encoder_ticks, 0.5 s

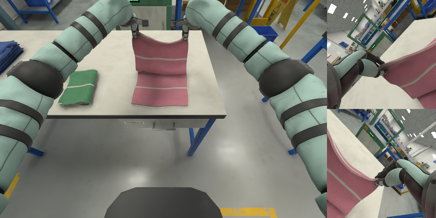R joints 88 29 -48 58 59 -79 67, 749 -92 994, 21 0 -98, 98 0 21, 0, tips 12 32 106, 19 42 105, 4 43 106. L joints 87 31 -45 57 60 -78 62, 757 121 995, 21 0 -98, -98 0 -21, 0, tips 14 -37 104, 20 -48 106, 4 -42 104. Torso joints 198. Base. Head 0 46. Camera 168 0 1306, 55 0 -83, 0 -100 0
3047,2377,1506,2706,2725,1147,2808,0,12,32,106,19,42,105,4,43,106,3034,2399,1533,2695,2726,1163,2755,0,14,-37,104,20,-48,106,4,-42,104,198,0,0,2048,2048,2568

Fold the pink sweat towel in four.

3004,2430,1481,2852,2707,1111,2905,0,15,57,96,16,28,99,4,35,102,2982,2446,1526,2841,2702,1125,2844,0,15,-54,97,17,-34,100,4,-39,102,199,0,0,2048,2048,2567
